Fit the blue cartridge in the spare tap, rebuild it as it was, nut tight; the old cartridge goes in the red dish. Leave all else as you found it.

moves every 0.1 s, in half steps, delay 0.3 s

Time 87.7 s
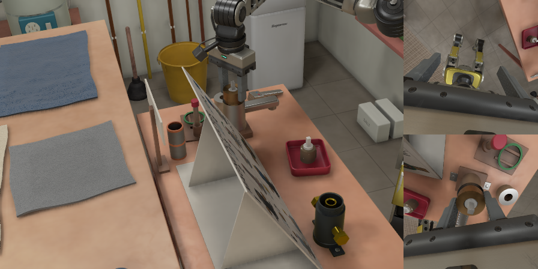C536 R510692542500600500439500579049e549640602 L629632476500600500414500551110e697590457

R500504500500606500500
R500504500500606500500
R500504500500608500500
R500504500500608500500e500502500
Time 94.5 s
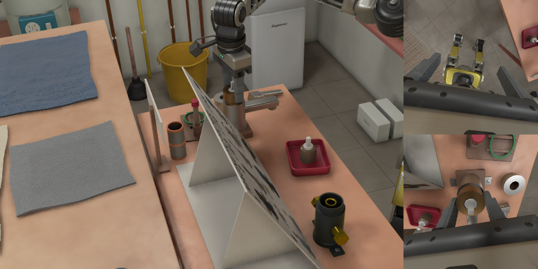C536 R510693542500600500467500594048e549640602 L629632476500600500414500551110e697590457

R500500500500608500500e501502502
R500500500500608500500
R500500500500610500500
R500500500500610500500
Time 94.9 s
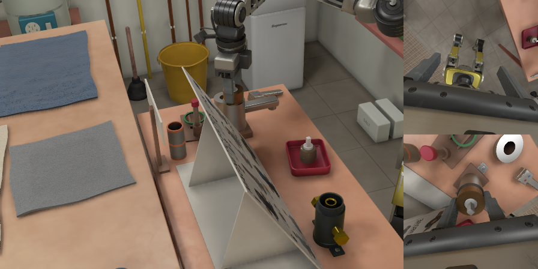C536 R510693542500600500544500590048e549638602 L629632476500600500414500551110e697590457

R500500500500606500500
R500500500500590500500
R500500500500570500500
R500500500500540500500
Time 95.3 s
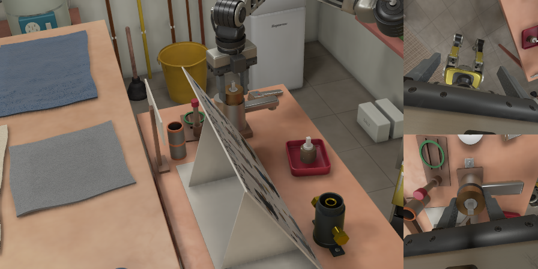C536 R510693542500600500595500531048e549638602 L629632476500600500414500551110e697590457

R500500500500516500500
hold
hold
R500500500500496500518
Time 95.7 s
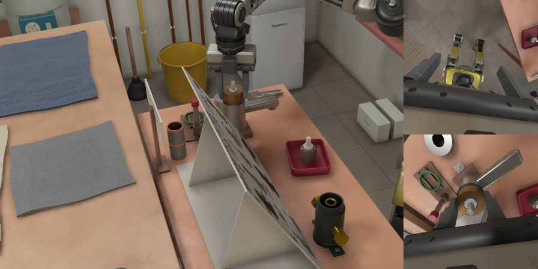C536 R510693542500600500598500480048e549637602 L629632476500600500414500551110e697590457

R500500500500490500500
R500500500500474500500
R500500500500454500500
R500500500500428500500
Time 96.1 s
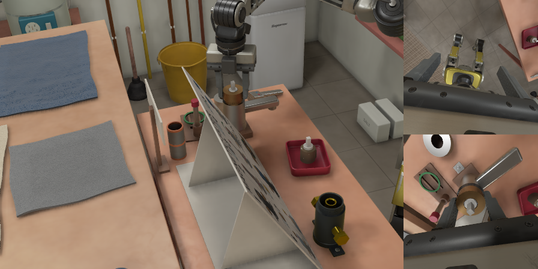C536 R510693542500600500598500479063e549637602 L629632476500600500414500551110e697590457

R500500500500406500500
R500500500500394500500
R500500500500390500500e498510501
R500500500500390500500
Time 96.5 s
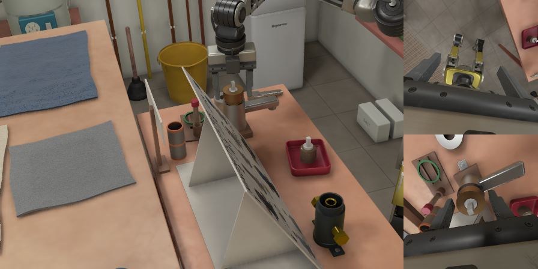C536 R509693542500600500599500512066e549638602 L629632476500600500414500551110e697590457

R500500500500390500500
R500500500500390500500
R500500500500390500500
R500500500500392500500
